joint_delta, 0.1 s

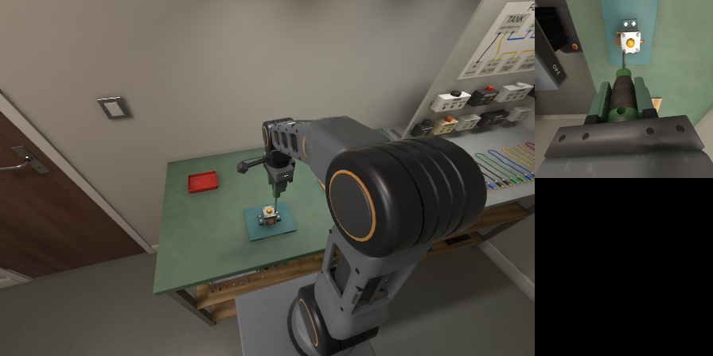R joints -2 1 119 0 60 -96, 411 9 237, 0 0 -100, 99 13 0, 31. Torso joints 567. Base. Head -15 47. Camera 17 146 714, 66 -18 -73, -26 -97 0

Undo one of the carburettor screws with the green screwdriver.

R500499502501500794492
